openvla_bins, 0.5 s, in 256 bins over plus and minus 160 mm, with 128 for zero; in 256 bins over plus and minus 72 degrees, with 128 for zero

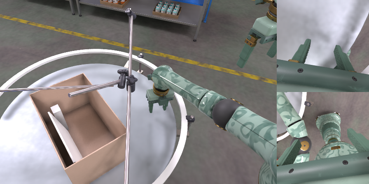R 342 -100 586, -3 67 74, 90 -30 31, 110. L 90 77 946, -3 68 74, 97 -16 19, 56. Camera 789, 3 -67 -74

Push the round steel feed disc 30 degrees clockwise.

128 136 136 128 128 128 255 128 135 136 128 128 128 130
